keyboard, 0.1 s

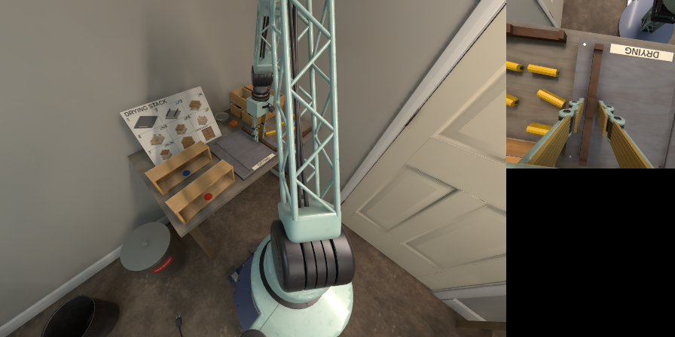R 34 645 808, -1 100 0, -73 -1 -69, 34. Base. Camera 690, 0 76 65, 100 0 0

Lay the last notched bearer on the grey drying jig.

> r4
